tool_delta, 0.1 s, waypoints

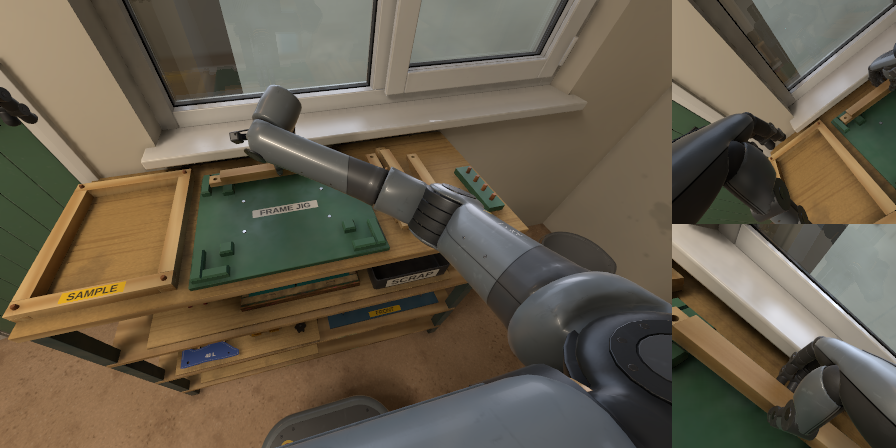R -154 436 570, 0 100 0, -29 0 96, 24, tips 17 26 123, 25 67 125, 6 66 124, -14 65 121. L -428 183 292, 0 100 0, 24 0 -97, 96, tips 17 13 122, 29 -106 123, 6 -107 125, -18 -107 121. Base. Head -14 50. Camera 488, 0 77 64, 100 0 0

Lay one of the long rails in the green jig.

R500500506500500500485t502522493i499488496m500493498r500497499 L500500500 B500500500 E504499
